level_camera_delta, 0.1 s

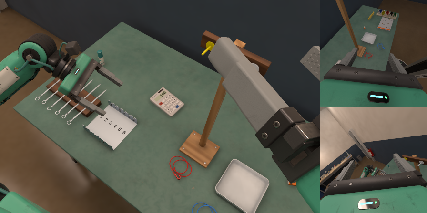R 104 164 154, -37 7 93, 87 37 32, 110. L -127 581 404, 79 55 -27, -39 10 -92, 89. Camera 1070, 1 84 54, 100 -2 0

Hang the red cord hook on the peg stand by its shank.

R500500500500500500500 L523550502501510506491
